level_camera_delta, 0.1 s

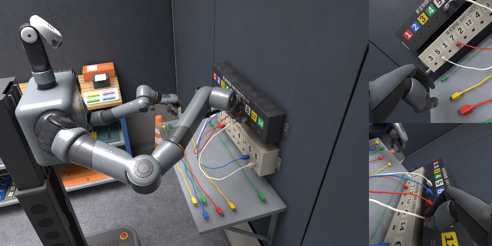R 195 586 919, 47 87 14, 5 -18 98, 0, tips 15 31 125, 23 47 124, 6 45 63, -13 42 57. L -60 751 1251, 35 92 18, -89 39 -25, 10, tips 17 -27 123, 25 -65 125, 6 -44 75, -13 -40 67. Base. Camera 870, -2 55 84, 100 4 0

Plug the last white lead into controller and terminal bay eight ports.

R503499498500501499500t502517495i499493497m500499501r500499500 L504503502500500501499t500500500i500500500m500500499r500500500 B500500500
